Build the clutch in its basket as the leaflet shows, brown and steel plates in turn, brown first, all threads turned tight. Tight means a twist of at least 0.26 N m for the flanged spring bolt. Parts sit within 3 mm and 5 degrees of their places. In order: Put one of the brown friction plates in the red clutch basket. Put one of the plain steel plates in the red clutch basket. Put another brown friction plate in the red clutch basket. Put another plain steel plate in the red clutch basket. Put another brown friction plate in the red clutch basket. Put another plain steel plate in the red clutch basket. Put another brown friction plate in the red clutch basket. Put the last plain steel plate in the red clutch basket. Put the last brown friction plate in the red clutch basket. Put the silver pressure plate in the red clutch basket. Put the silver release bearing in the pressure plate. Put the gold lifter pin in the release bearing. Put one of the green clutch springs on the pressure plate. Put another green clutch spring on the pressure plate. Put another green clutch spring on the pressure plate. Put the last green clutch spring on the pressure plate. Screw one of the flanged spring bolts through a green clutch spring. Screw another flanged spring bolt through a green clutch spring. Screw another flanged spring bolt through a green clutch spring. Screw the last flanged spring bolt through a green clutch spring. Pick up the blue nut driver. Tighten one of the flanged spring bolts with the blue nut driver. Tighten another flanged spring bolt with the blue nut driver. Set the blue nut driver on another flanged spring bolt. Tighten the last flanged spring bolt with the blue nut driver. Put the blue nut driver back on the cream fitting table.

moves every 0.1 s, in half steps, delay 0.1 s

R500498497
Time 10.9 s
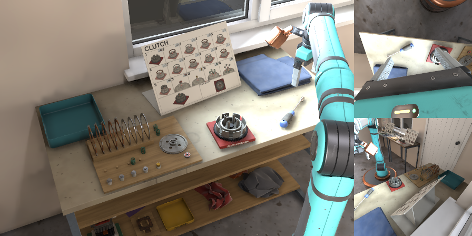C541 R607710538500600500427500432110

E492510
E471534
E442568
E414600
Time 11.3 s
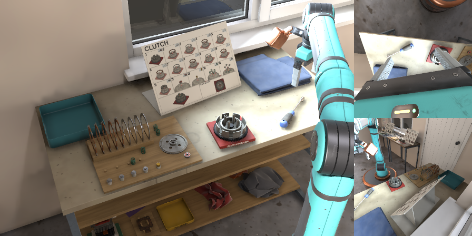C541 R607710538500600500427500432110

E397621
E395623
E409607
E436575
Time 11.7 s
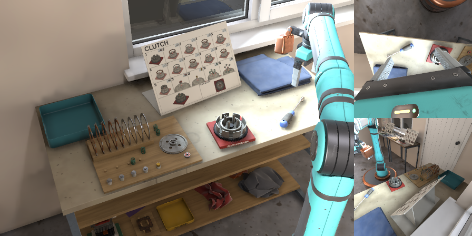C541 R607710538500600500427500432110

hold
hold
hold
hold
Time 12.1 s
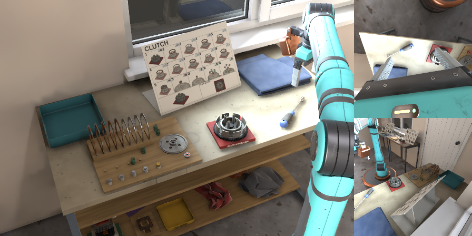C541 R607710538500600500427500432110

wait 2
R497496497
R481496496500502500500
R457496496500504500500
R418498492500510500500
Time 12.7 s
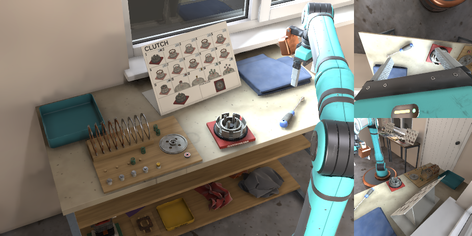C541 R606709538500600500426500433110

R381498492500512500500
R353498491502516501500
R340498491502516501500
R335498491502518501500
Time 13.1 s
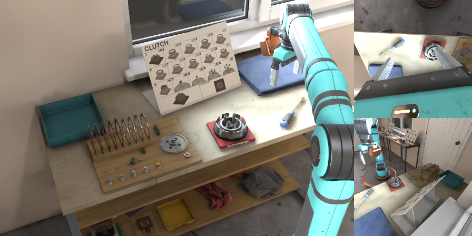C541 R586710537500600500421500438110

R333498491500518500500
R334498490500518500500
R333498490501518503500
R333498489501518503500
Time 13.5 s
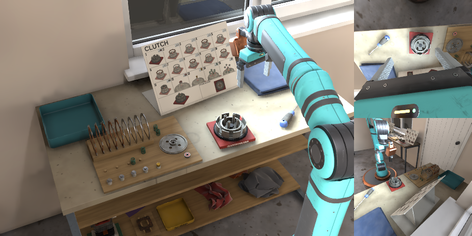C541 R558710536501600500415501447110

R332496491501520503500
R332498491501520503500
R330498490501518503500
R331498489499518502500
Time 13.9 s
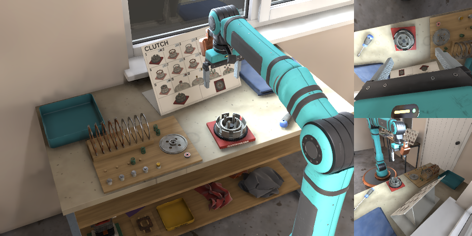C541 R530710535501600500410501457110

R332498490499518502500
R337498492499518502500
R348498492501516503500
R377498492501514503500
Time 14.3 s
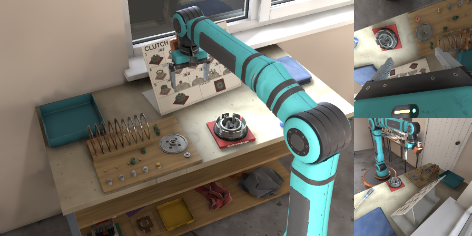C541 R500709534501600500406501467110

R411498494499510502500
R451498497
hold
R494498498
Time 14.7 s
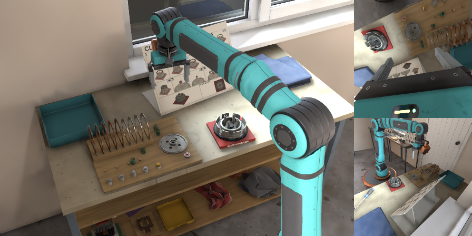C541 R488710533501600500404500471110

hold
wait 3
R503496497
hold
hold
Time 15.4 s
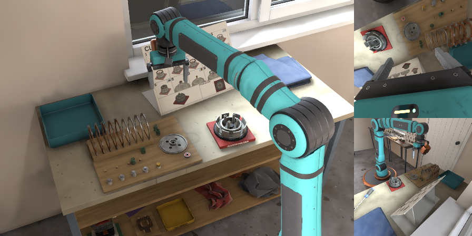C541 R488710533500600500404500471110

R501496498
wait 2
R484508497500500500460
R462520495500498500460
R425542492500496500460
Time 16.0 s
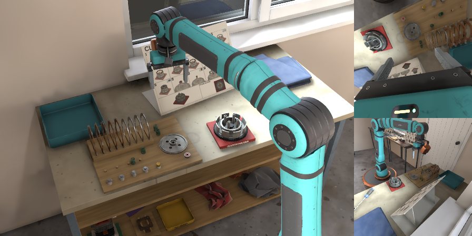C541 R487709533500600500404500471100

R395558489500492500460
R372572487500492500460
R359578486502490501472
R355582487501490503500
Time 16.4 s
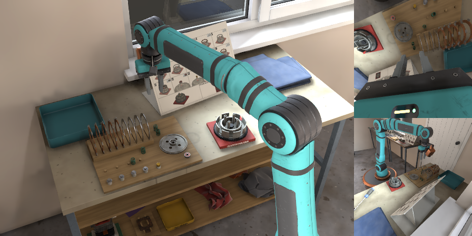C541 R469720532501600500405500467017

R356582487501490503500
R370582488499492502500
R392580490499494502500
R428568492499496502500
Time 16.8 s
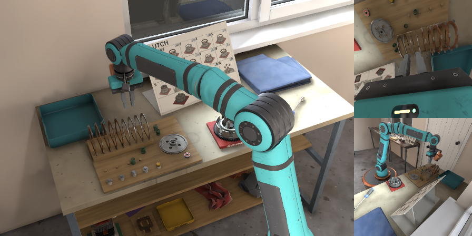C541 R448733530500600500407500463016

R459548494
R484526498
hold
R500502500
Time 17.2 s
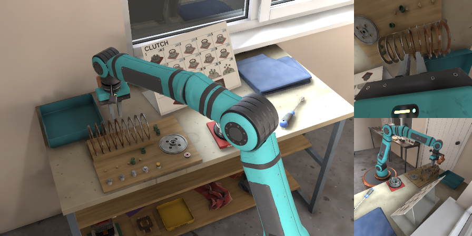C541 R438742529500600500408500461016

hold
hold
hold
R503500499
R504504500
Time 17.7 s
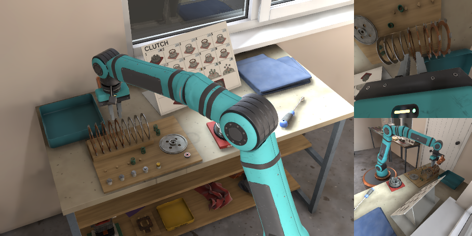C541 R438743529500600500408500461016

R505512498499498502500
R505520498498498504500
R505526498
R504528500
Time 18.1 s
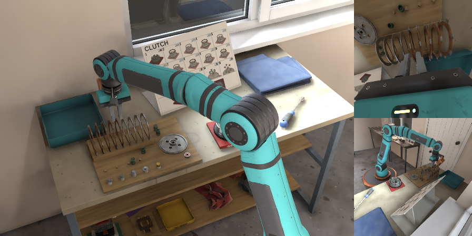C541 R438746529499600499408498460016

R503524499
R502518501
hold
hold
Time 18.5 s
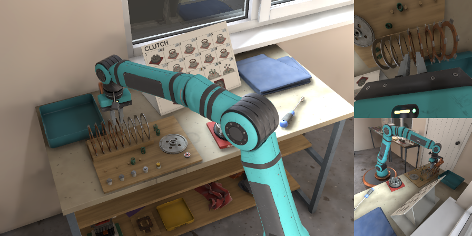C541 R439750529498600499408498460016

R501498498
hold
hold
R503498499500500500484
hold
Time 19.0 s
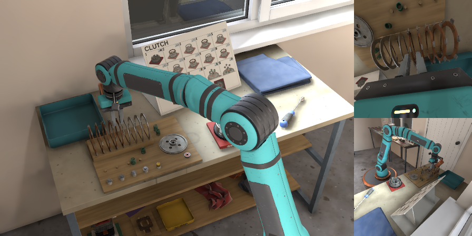C541 R438750529498600499408498460016

hold
hold
R503492499
R503482499
R503458499
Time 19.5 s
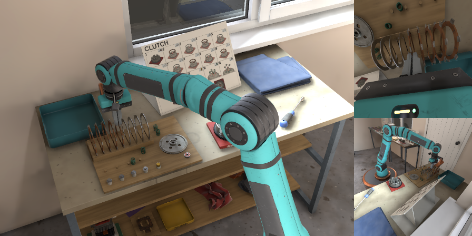C541 R439750529498600499408498460002

R503428499
R504394500
R506366501
R521360502500502504500
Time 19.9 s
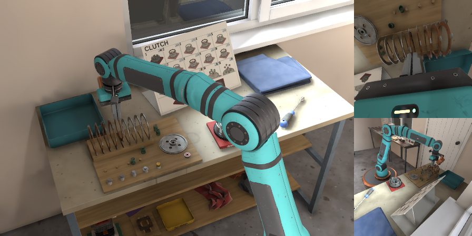C541 R439741529498600499408498460002

R543378506501506513500
R579416508501514522500
R615458511501520533500
R643490514501526541500
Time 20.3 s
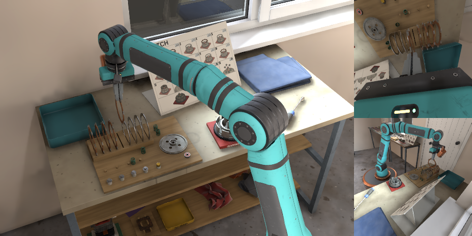C541 R444720530492600500407493463002

R656510516503528546500
R661518516504530547500
R662522515503530547500
R661524515503530548500
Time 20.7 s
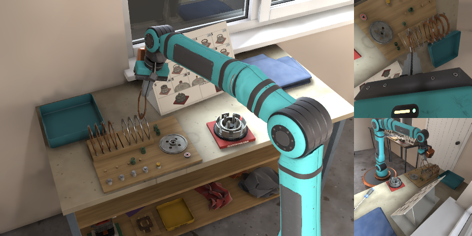C541 R472721533464593504408466479002

R663526513503530547500
R662528513502532547500
R662528511502532549500
R662530511502532548500
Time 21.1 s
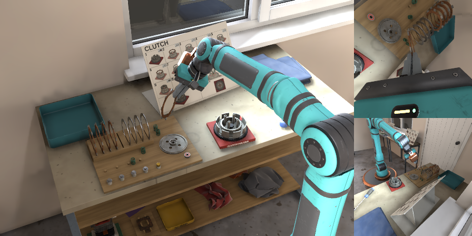C541 R496725535443582512418444492002

R662532512504532548500
R662534511504532548500
R663534509502532550500
R659536510502532550500
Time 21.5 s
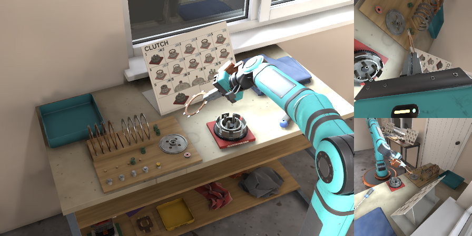C541 R523730538426562525437423505002

R651542511503530548500
R626552508502526540500
R593564505502518531500
R556566503500512519500
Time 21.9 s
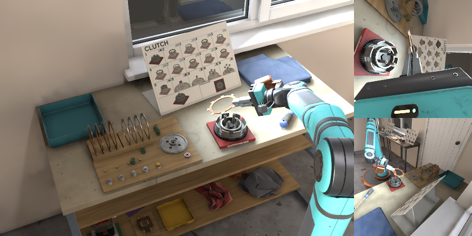C541 R549738539417539540463408513002

R526560500
R508542498
hold
R499506498
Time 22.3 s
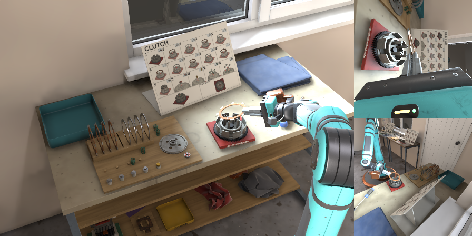C541 R557749540416532544471405515002

hold
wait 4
R498496496
hold
hold
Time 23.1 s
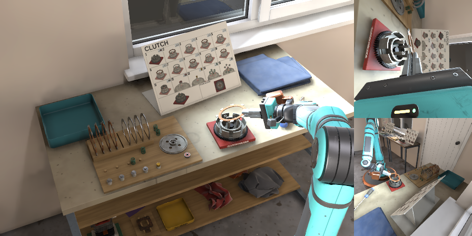C541 R556749540416533544471405515002

hold
R499506498
R499514498
R499530498501498502500
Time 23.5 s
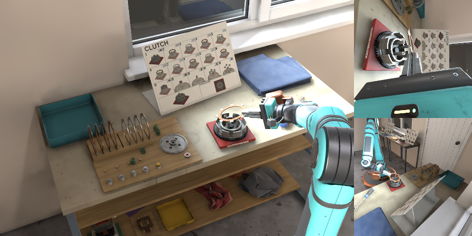C541 R556750540416533544471405515002

R498540496
R498544496
R499540498
R501534497
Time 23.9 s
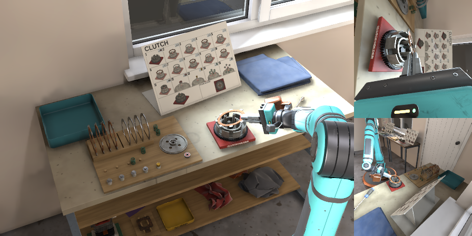C541 R556756540416532543472405514002

R501528497
R501518497
R499512498
hold
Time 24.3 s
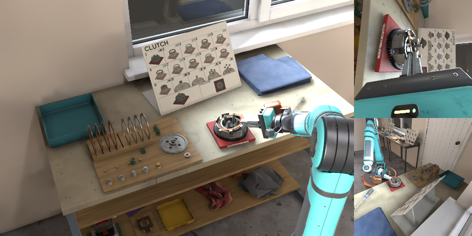C541 R556761540416532543472405514002

hold
hold
R501498497
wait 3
R499496498501500502510
R499496498501500502507
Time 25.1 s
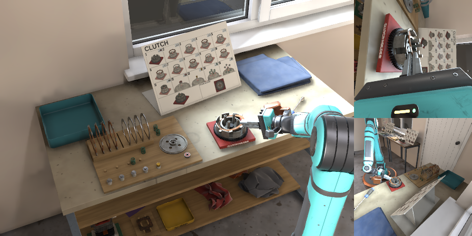C541 R556762540416532543472405514002

hold
hold
hold
R501496497
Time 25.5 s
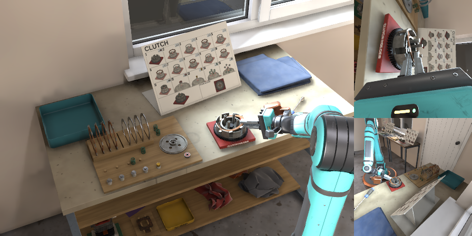C541 R556762540415531543472405514008

R503494496
R508492494
R513488491
R520476487
R522460486
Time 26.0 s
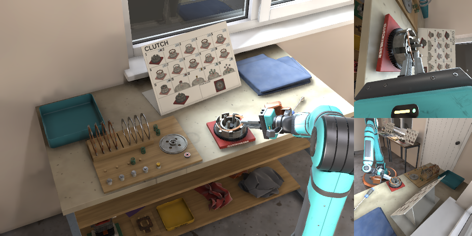C541 R557761540415531543472405514008

R518436486499500498500
R502418487500498496508
R471416492499492485500
R436428495500484473500
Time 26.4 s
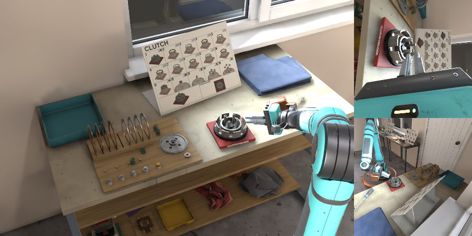C541 R560753538416532543472405515016

R394452499499476461500
R364470500500470451500
R346484502499466444500
R340488501499464441500
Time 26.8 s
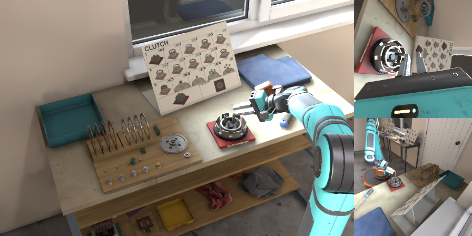C541 R545743538419549533452413511016

R340490500499464441500
R341488500499464442500
R342490501498464442500
R342490503499464442500
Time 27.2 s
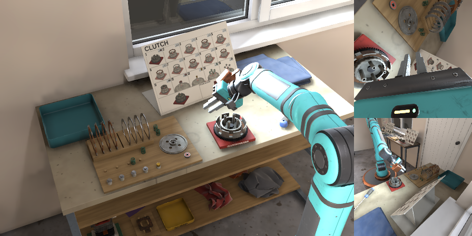C541 R518742538435574517424434499016

R342492501498464442500
R343490500498466443500
R344490501499466443500
R349492502499466445500
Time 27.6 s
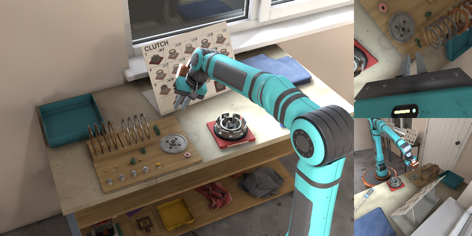C541 R492741539462592505409464481016

R364502501498470450500
R385512499497474460500
R422520499498482474500
R456522498499490485500
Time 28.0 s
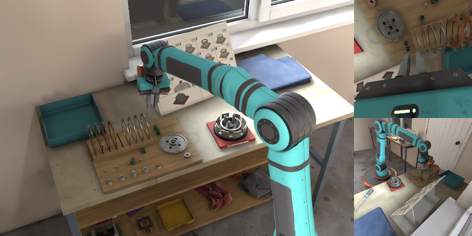C541 R468741539491600500407492465016

R484516498
hold
hold
hold
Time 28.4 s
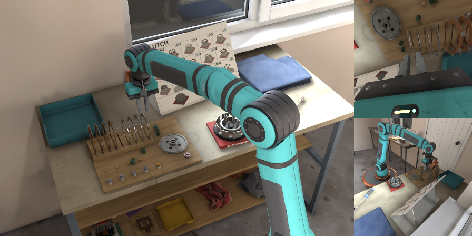C541 R462744539498600499408498461016

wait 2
R502498501
R504498502
hold
R503496499
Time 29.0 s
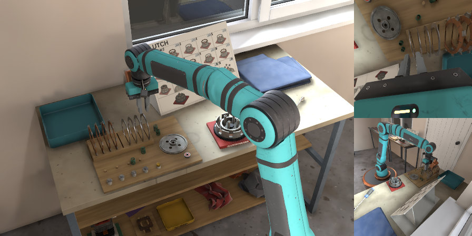C541 R463745540498600499408498461016

hold
hold
R501504498
R501514498
R501526498
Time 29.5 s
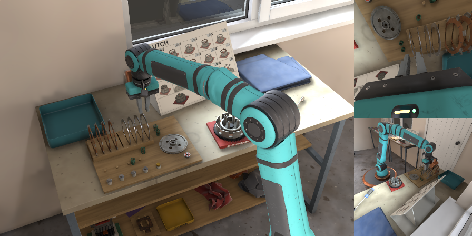C541 R463745539498600499408498461016

R501534498
R502532496
R501526498
R501514498
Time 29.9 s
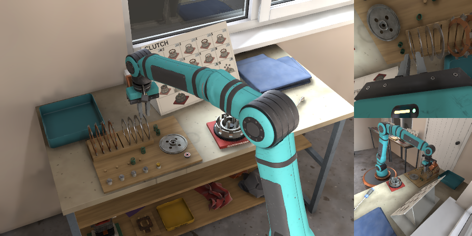C541 R463751539498600499408498461016

hold
R501500498
hold
hold
R501498498500500500484
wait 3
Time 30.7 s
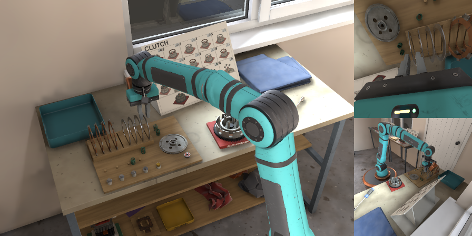C541 R462752539498600499408498461016

hold
hold
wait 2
R501492498
R503482499
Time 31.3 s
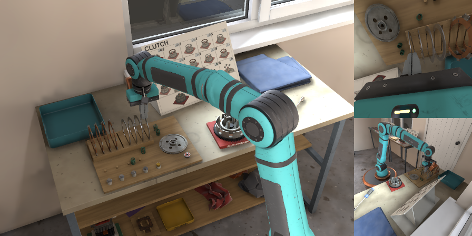C541 R462752539498600499408498461000

R507464499499500502500
R515442500500502504500
R541434500501508513500
R574440501502516527500
